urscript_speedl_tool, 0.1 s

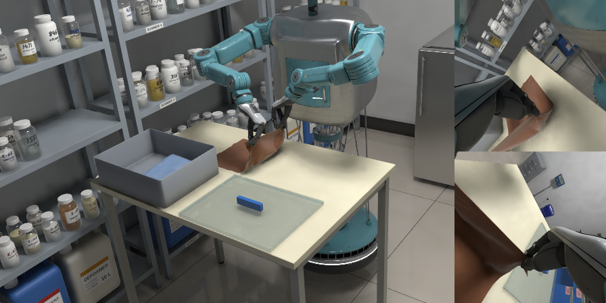R -6 828 1748, -30 94 -17, 73 12 -67, 0, tips 16 42 125, 23 51 126, 4 44 124. L 118 850 1904, -7 98 -17, 77 -5 -64, 0, tips 8 -53 121, 20 -38 121, 6 -58 131. Base. Camera 953, -5 44 90, 99 12 0

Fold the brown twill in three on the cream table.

speedl(in_tool([-0.010, -0.045, 0.052, -0.39, 0.02, -0.05]), a=5) # right
rq_move(254) # right
set_thumb([0.000, 0.000, 0.000]) # right
set_index([0.000, 0.000, 0.000]) # right
set_middle([0.000, 0.000, 0.000]) # right
speedl(in_tool([-0.018, -0.043, 0.039, -0.25, -0.11, 0.01]), a=5) # left
rq_move(255) # left
set_thumb([0.000, 0.000, 0.000]) # left
set_index([0.000, 0.000, 0.000]) # left
set_middle([0.000, 0.000, 0.000]) # left
set_base([0.000, 0.000, 0.00])
